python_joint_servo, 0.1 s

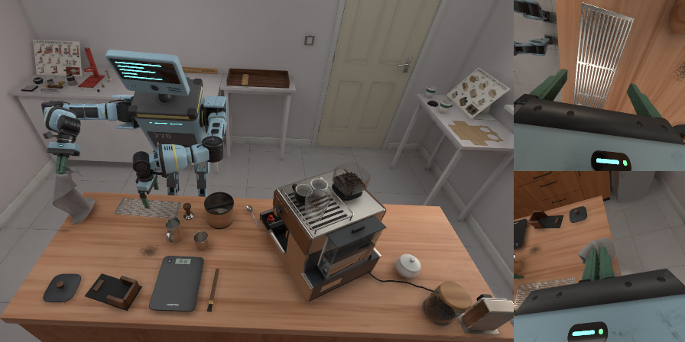R joints 136 72 -95 122 -115 69 55, 544 -342 251, 78 0 -62, 1 -100 1, 5. L joints 116 11 -89 81 -86 92 158, 518 7 94, 0 0 -100, 100 -3 0, 110. Torso joints 445. Base. Camera 1412 505 1075, -75 -1 -66, -4 100 3
right.servo_j([2.376, 1.254, -1.656, 2.135, -2.011, 1.207, 0.958])
right.gripper.move(0.005)
left.servo_j([2.033, 0.189, -1.556, 1.406, -1.504, 1.608, 2.755])
left.gripper.move(0.110)
torso.move(0.445)
base.move(0.000, 0.000, 0.000)

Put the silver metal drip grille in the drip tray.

right.servo_j([2.376, 1.254, -1.656, 2.135, -2.011, 1.207, 0.957])
right.gripper.move(0.000)
left.servo_j([2.025, 0.177, -1.562, 1.398, -1.510, 1.600, 2.758])
